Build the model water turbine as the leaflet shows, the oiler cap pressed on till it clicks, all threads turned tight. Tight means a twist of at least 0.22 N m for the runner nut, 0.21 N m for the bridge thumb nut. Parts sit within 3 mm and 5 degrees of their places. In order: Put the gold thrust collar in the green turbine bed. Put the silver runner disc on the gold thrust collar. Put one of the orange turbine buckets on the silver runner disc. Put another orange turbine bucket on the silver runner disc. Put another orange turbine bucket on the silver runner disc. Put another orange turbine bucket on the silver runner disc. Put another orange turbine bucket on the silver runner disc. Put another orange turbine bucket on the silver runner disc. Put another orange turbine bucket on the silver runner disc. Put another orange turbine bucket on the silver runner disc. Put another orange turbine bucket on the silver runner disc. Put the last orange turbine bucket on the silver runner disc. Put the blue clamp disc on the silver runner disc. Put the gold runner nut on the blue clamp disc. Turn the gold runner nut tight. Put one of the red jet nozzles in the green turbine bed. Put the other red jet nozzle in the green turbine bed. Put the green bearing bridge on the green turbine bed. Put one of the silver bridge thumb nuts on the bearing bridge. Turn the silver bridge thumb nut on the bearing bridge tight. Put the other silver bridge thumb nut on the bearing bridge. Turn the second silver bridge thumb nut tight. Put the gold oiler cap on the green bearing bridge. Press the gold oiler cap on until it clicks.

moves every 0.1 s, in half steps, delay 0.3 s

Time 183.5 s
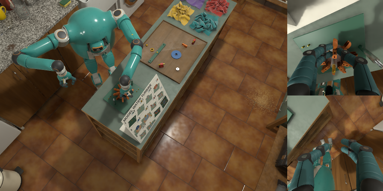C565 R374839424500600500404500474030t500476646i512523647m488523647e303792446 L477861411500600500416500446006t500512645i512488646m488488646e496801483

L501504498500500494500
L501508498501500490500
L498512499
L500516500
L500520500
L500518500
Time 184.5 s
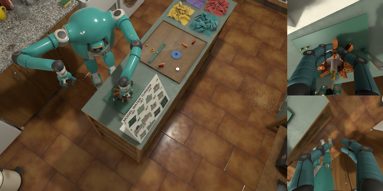C565 R374839424500600500404500474030t500476646i512523647m488523647e303792446 L477866411505600500416504446006t500512645i512488646m488488646e495803482

hold
L500500500t500493497i500507498m500506498
Lt500501500i500501500m500501500
L500498500t500501500i500499500m500498500
L500496500t500502500i500497500m500497500
L500486500
L500476500
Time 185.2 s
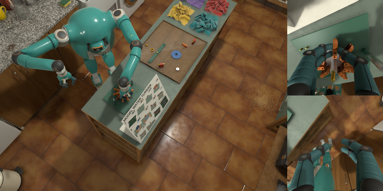C565 R374839424500600500404500474030t500476646i512523647m488523647e303792446 L477865411504600500416504446009t500514645i512487647m488487647e495803482

L500480500t500501500
Lt500502500i500499500
hold
Lm500499500
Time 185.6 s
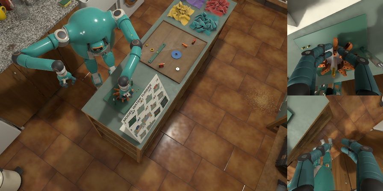C565 R374839424500600500404500474030t500476646i512523647m488523647e303792446 L477862411504600500416504446013t500515645i512485647m488485646e495801483

L500496500t500505500i500496500m500496500
L502480507t500509500i500492500m500491500
L510462517
L525456544500498500500
L538458571500496500500
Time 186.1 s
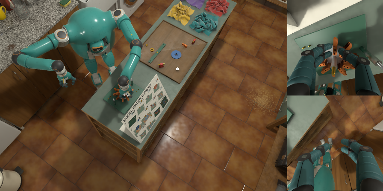C565 R374839424500600500404500474030t500476646i512523647m488523647e303792446 L477861411504600500416504446019t500519645i512483647m488483646e496800483

L548460588500494500500e591464569
L551466593e585466576
L549468593502496501500
L550472595503494503500
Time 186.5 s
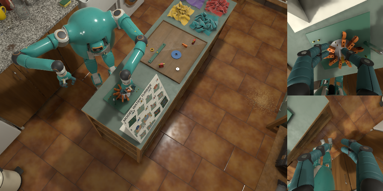C565 R374839424500600500404500474030t500476646i512523647m488523647e303792446 L484852422505600500417504444032t500525645i512477647m488476647e512793494

L553482594501494502500
L557496593502494501500
L562504590502494501500
L563510588501496502500
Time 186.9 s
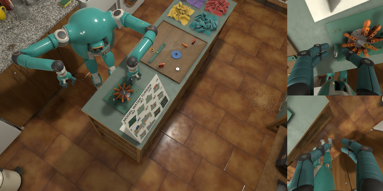C565 R374839424500600500404500474030t500476646i512523647m488523647e303792446 L495845443504600500419503441032t500525645i512476647m488476647e527789512

L563514588501496502500
L563514586502494501500
L566512585502494501500e519492597
L568512583502494501500
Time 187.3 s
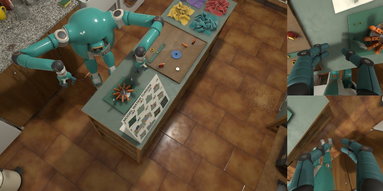C565 R374839424500600500404500474030t500476646i512523647m488523647e303792446 L508846463503600500422503438032t500525645i512476647m488476647e537789534

L571512580501494502500
L574514579
L574512579500496500500
L574512579500494500500
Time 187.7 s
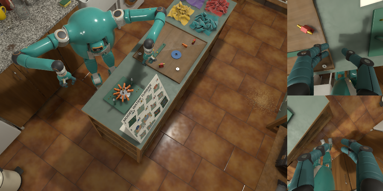C565 R374839424500600500404500474030t500476646i512523647m488523647e303792446 L523849482503600501425503434032t500525645i512476647m488476647e540788556

L575512575500494500500
L579512574500494500500
L582512571500494500500
L581514568500494500500
